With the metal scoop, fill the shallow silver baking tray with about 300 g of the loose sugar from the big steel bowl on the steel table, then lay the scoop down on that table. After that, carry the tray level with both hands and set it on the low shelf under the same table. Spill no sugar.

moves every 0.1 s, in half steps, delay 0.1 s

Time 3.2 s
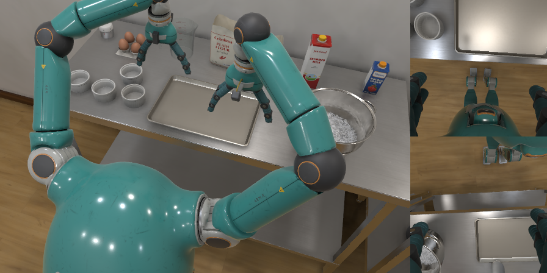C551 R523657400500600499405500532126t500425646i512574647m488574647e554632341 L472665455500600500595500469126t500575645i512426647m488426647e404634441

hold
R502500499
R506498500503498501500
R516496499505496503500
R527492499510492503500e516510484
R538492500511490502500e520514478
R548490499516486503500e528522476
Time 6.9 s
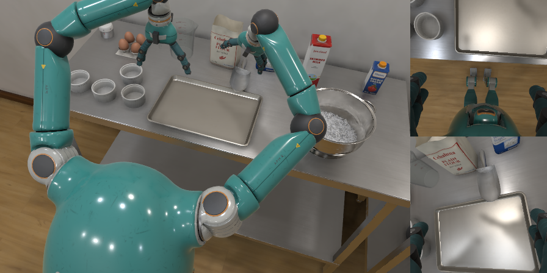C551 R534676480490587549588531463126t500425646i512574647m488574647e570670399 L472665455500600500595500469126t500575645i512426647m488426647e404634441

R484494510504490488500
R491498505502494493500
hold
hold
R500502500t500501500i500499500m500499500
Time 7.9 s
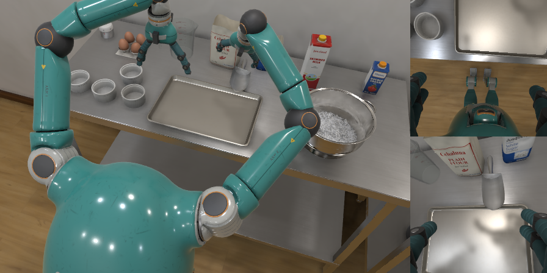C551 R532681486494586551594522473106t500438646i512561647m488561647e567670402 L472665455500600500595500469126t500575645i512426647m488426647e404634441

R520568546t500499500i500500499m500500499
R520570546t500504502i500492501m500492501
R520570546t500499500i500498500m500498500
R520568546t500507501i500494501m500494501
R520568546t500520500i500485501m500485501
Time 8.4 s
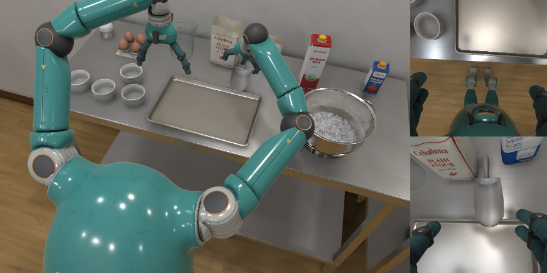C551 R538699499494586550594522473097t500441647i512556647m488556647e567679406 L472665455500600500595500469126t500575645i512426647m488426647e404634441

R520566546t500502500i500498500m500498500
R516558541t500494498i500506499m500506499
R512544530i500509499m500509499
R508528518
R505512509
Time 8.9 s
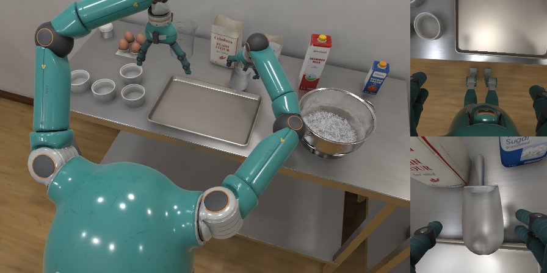C551 R542714509494586550594523473095t500443646i512556647m488556647e563687411 L472665455500600500595500469126t500575645i512426647m488426647e404634441

hold
hold
hold
R501504502 L492502507501500497500
R500510506 L480506517505500496500
R500518513 L464510531510498492500
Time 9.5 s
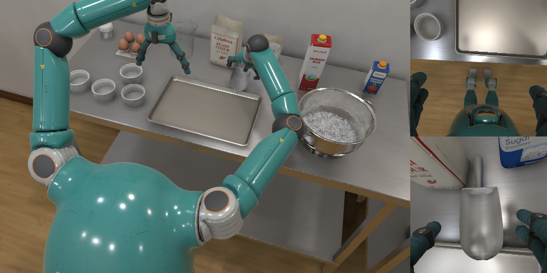C551 R543716510494586551594523473097t500442645i512556647m488556647e563688411 L471665456501600501595499469126t500575645i512426647m488426647e403635441

R501522516500502500500 L449514543513498489500
R502526518 L434516556516498486500
R500528519 L425520565520496483500
R500528519500502500500 L420522569520496483500
R499524517 L419522567520498483500
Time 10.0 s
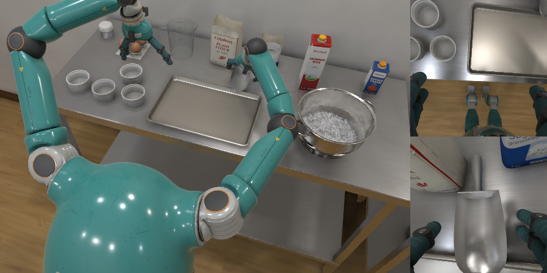C551 R543722515494586551593523472097t500442645i512556647m488556647e560690414 L455669470513598516595492471126t500575645i512426647m488426647e384640444

R498522513 L421522567521498482500
R500522513 L420522569521496482500
R498520513 L422522569520496483500
R499518511 L423522566520498483500
R500514506 L431520559518498485500
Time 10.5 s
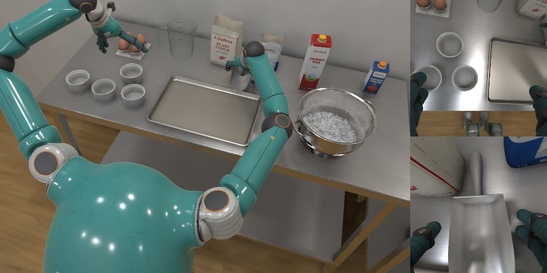C551 R543728518495586551593523471097t500442645i512556647m488556647e557693416 L434675489528590534594482471126t500575645i512426647m488426647e358653441

R499508504t500508501i500497500m500497500 L443516549517498488500
R499504503t500516501i500489500m500489500 L461510534512498492500
Rt500514500i500489500m500489500 L474506524506498494500
Rt500507500i500489500m500489500 L489504510
Ri500489500m500489500
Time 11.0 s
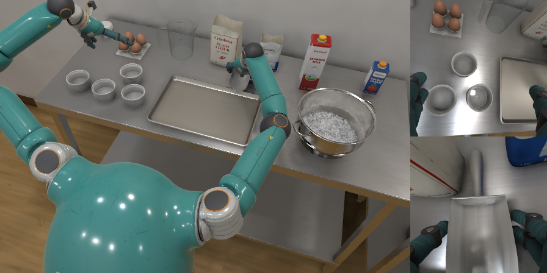C551 R542730519495586551593523471073t500456646i512547647m488547647e556694417 L422678499535582544592476470126t500575645i512426647m488426647e346662436

Rt500501500i500495500m500495500
Rt500495500i500501500m500495500 L500500500
Rt500498500i500498500
Rt500507499i500491499m500492499
Rt500518498i500483498m500486498
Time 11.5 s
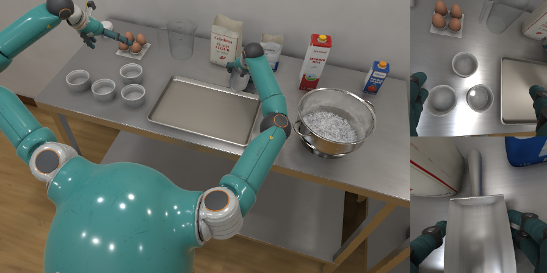C551 R542730519495586551593523471067t500455646i512541647m488537647e556694417 L422678499535582544592477470126t500575645i512426647m488426647e346662436

R501502502t500520497i500483497m500485497
Rt500521497i500480497m500484497
R500498500i500479497
R499494498t500520497
R501486496
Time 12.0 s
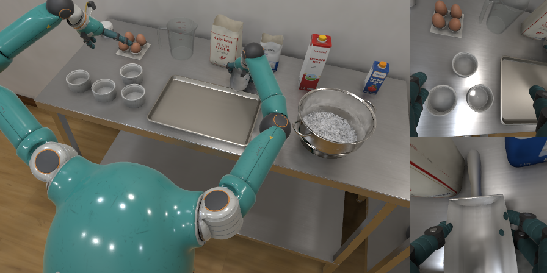C551 R543730519495586551593523471062t500458645i512539647m488534646e556694417 L422678499535583544592477470126t500575645i512426647m488426647e346662436

R499476492
R501466489
R501462489
R501462489
R501472491
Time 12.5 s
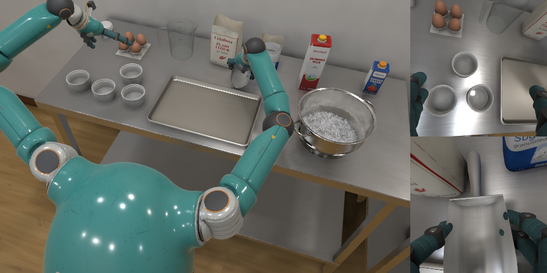C551 R543722517495586551593523471062t500458645i512539647m488534646e557691416 L422678499535583544592477470126t500575645i512426647m488426647e346662436

R500482494
R499492498
hold
hold
R494500487502496499500t500527495i500475495m500480496
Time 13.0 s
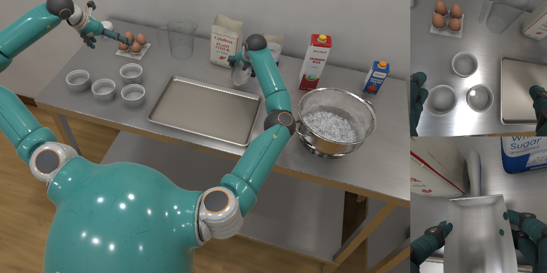C551 R543719516495586551593523471062t500458645i512539647m488534646e558689415 L422678499535583544592477470126t500575645i512426647m488426647e346662436

R487500473504490499500t500528494i500474494m500479495
R478500453508482497500
R467502433511474494500t500526494m500480495
R460502420513470494500t500525495i500475495m500481496
R457502415515466493500
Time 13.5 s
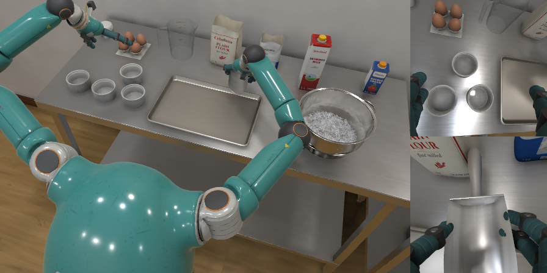C551 R537720504490583555597520487061t500459645i512540647m488534646e568691407 L422678499535583544592477470126t500575645i512426647m488426647e346662436

R452502413515464493500t500522496i500475495
R459504417513468494500t500521496i500476495m500483496
R465508427509474495500t500519497i500478496m500484497e532498451
R472512442507478496500m500485497
R478516459506484498500t500518498i500479496
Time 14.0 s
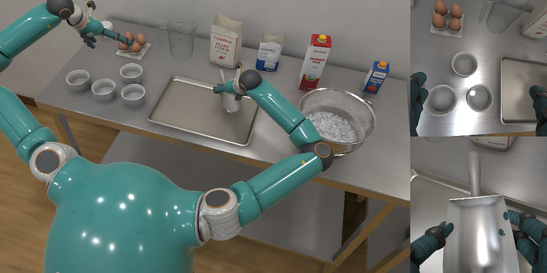C551 R525722482479577561598513518060t500459645i512540647m488533646e582693389 L422678499535582544592477470126t500575645i512426647m488426647e346662436

R484520472502492499500m500486497
R488522477502494499500
R488524477502494499500t500520497m500486497
R488522477
R490522478502496499500
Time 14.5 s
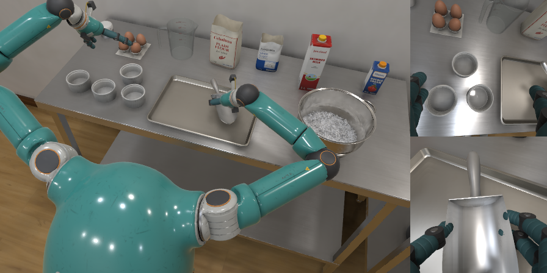C551 R522727475476576561596512524060t500459645i512539647m488533646e584695385 L422678499535583544592477470126t500575645i512426647m488426647e346662436

R490520478502494499500
R491520480
R491514486500498500500
R495510491501498497500t500515498i500484498m500489498
Rt500505500i500495500m500496500
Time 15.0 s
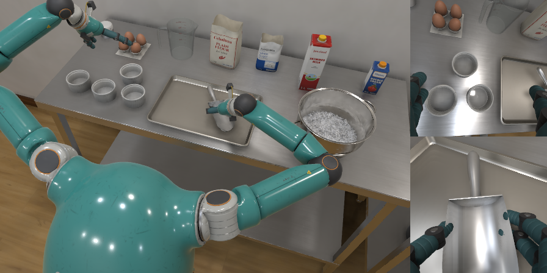C551 R519731471475575561596511527060t500459645i512539647m488533646e585697382 L422678499535582544592477470126t500575645i512426647m488426647e346662436

R499506498498500501500t500499500i500501500m500501500
Rt500498500i500502500m500502500
Rt500497500i500503500m500503500
Rt500497500i500504500m500505500
Rt500488500i500511500m500520500
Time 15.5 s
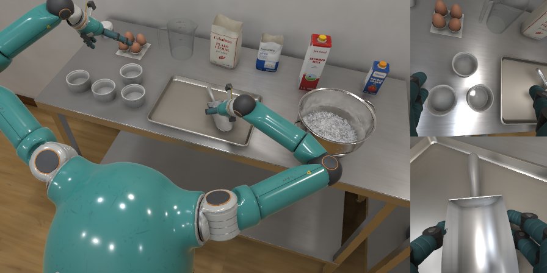C551 R519731471475575561596510527066t500455645i512542647m488534646e586697382 L422678499535583544592477470126t500575645i512426647m488426647e346662436

Rt500481500i500518500m500532499
Ri500516500m500538498
Rt500492500m500533496
Rm500524495
hold
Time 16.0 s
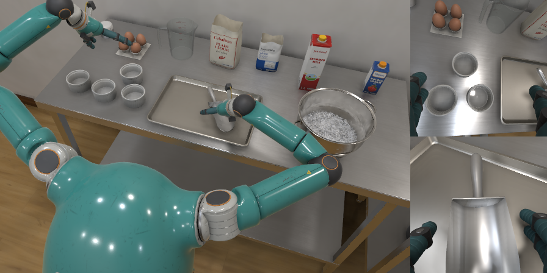C551 R519731470475575562596509527112t500437645i512561647m488571645e585697382 L422678499535582544592477470126t500575645i512426647m488426647e346662436

Rm500505498
R502506499m500498500
Rm500494502
Rm500491503
Rm500488503
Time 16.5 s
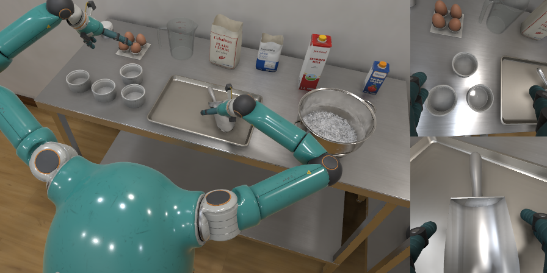C551 R519732470475575561596509527116t500437646i512561647m488577642e586697382 L422678499535583544592477470126t500575645i512426647m488426647e346662436

Rm500486504
Rm500484504
Rm500484504
R498504501m500485504
R498494501497504503500m500486503
R498482501496508506500m500488503
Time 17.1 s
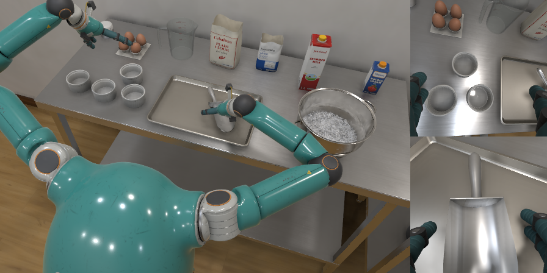C551 R519731470476575561596509527108t500437646i512561647m488563646e585696382 L422678499535582544592477470126t500575645i512426647m488426647e346662436

R498464501492516507500m500495501
R499452503489522506500m500504500
R494458508487526506500m500507499
R494474515485530507500
R493486517485534507500e472480543
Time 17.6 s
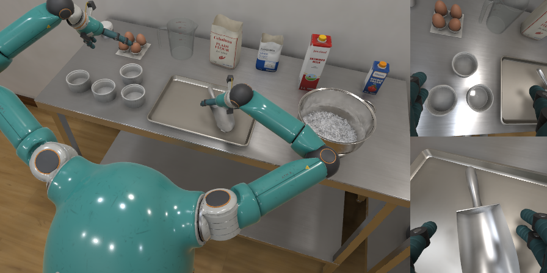C551 R519722471481578559598515511106t500437646i512561647m488559648e583693387 L422678499535582544592477470126t500575645i512426647m488426647e346662436

R493492517485536505500
R491492518485536507500
R491494518484534508500
R494492519484534508500
R492492520485534507500
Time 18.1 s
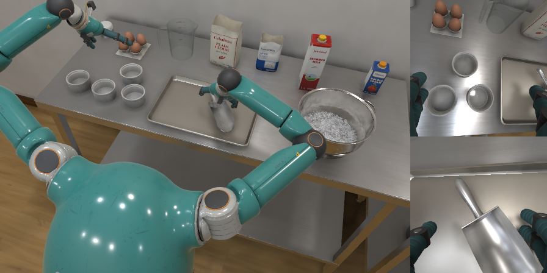C551 R517720475494586551595521477107t500437646i512561647m488561647e575689399 L422678499535583544592477470126t500575645i512426647m488426647e345662436

R491494518485534505500
R493494517485534505500
R494494519485536507500
R494492519485536507500
R494494519484534508500
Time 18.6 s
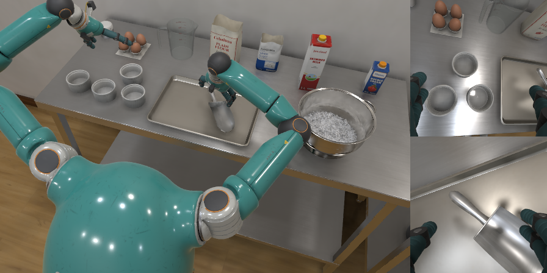C551 R515718481504593537578520441107t500437646i512561647m488561647e563685410 L422678499535583544592477470126t500575645i512426647m488426647e345662436

R492492520485534507500
R494494519485534507500
R495494516485532505500
R497496510491520503500
R497498503
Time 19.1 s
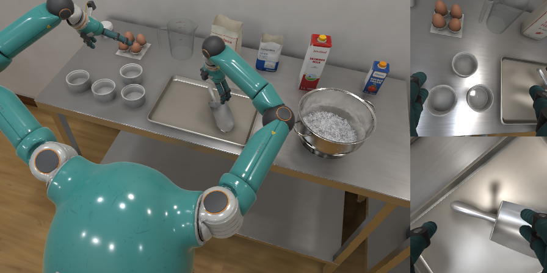C551 R514716485507597523558515420107t500437646i512561647m488561647e555683416 L422678499535583544592477470126t500575645i512426647m488426647e345662436

hold
hold
R497498510494516502500
R495496516487530506500
R494494519485534507500e458478519
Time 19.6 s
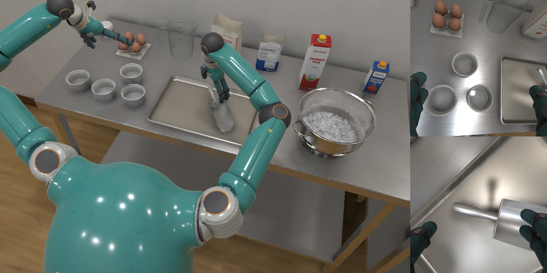C551 R513716486507598520551514415107t500437646i512561647m488561647e552682418 L422678499535583544592477470126t500575645i512426647m488426647e345662436

R495494516485532505500e460472512
R496494512489524504500
R497496510493516504500
R499500504496510501500
R501498502500504500500
